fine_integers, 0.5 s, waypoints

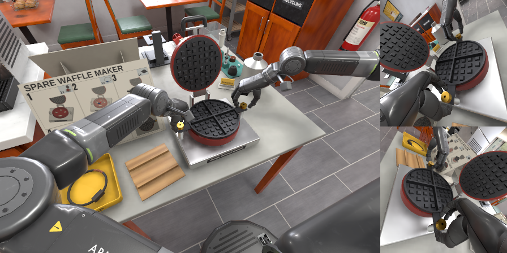R 530 -142 902, 0 0 -100, 58 81 0, 33, tips 15 23 124, 24 71 125, 6 70 125, -10 40 66, -21 39 60. L 531 134 902, 0 0 -100, -61 79 0, 33, tips 15 -23 124, 24 -71 126, 6 -71 125, -10 -40 65, -22 -40 58. Base. Camera 133 266 1394, 59 -25 -77, -39 -92 0
53021,-14243,90207,9606,29874,-50,3300,1512,2258,12421,2410,7069,12526,616,7046,12531,-967,4010,6605,-2112,3916,5961,53075,13436,90152,10168,-29700,-56,3324,1544,-2261,12439,2354,-7061,12556,642,-7109,12533,-973,-4040,6547,-2186,-3990,5842,0,0,0

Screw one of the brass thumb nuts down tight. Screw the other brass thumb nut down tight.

52990,-14293,90206,-1199,31377,-30,3302,1456,2212,12421,2408,7075,12524,618,7038,12535,-968,4012,6609,-2067,3914,5996,52992,13394,90141,19647,-24463,-99,3356,1555,-2217,12439,2352,-7066,12554,641,-7181,12539,-975,-3997,6497,-2089,-3892,5956,-16,-22,-3
